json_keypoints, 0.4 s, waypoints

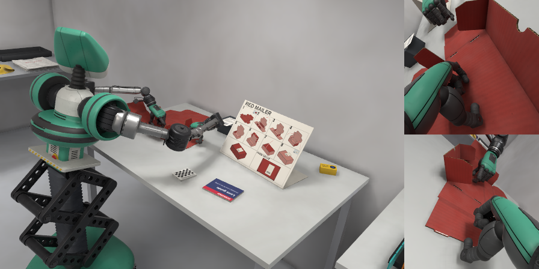R 592 -242 21, 3 25 -97, 11 96 25, 11, tips 16 16 107, 21 42 64, 6 44 74, -10 41 66, -21 39 60. L 598 36 -1, 1 1 -100, -8 100 1, 28, tips 16 -17 107, 16 -77 107, 6 -44 74, -10 -40 66, -21 -39 60. Base. Camera -775 -1327 858, 73 55 -42, 62 -78 6
{"right": {"points": [588.2, -272.5, 137.1, 590.7, -257.3, 17.1, 594.0, -227.2, 25.0], "thumb": [15.9, 16.4, 106.9], "index": [20.9, 41.5, 64.1], "middle": [6.2, 43.7, 74.1], "ring": [-9.5, 40.6, 65.6], "little": [-21.1, 38.8, 59.8]}, "left": {"points": [597.4, 34.9, 119.0, 596.3, 60.1, -0.8, 600.2, 12.1, -1.2], "thumb": [15.9, -17.0, 106.9], "index": [16.1, -76.9, 107.1], "middle": [6.3, -43.6, 74.1], "ring": [-9.7, -40.5, 66.1], "little": [-21.3, -38.8, 59.6]}, "base": [0.0, 0.0, 0.000]}

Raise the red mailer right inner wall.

{"right": {"points": [591.5, -275.8, 125.8, 593.6, -261.5, 5.7, 596.8, -231.7, 13.3], "thumb": [16.3, 17.0, 107.0], "index": [20.4, 41.2, 64.6], "middle": [6.2, 43.7, 74.2], "ring": [-9.6, 40.6, 65.1], "little": [-20.9, 38.8, 59.9]}, "left": {"points": [598.4, 35.0, 99.5, 595.3, 67.8, -19.6, 600.1, 9.1, -21.3], "thumb": [17.0, -12.9, 107.7], "index": [13.1, -90.8, 112.0], "middle": [6.3, -43.6, 74.2], "little": [-21.1, -38.8, 59.7]}, "base": [0.0, 0.1, 0.001]}
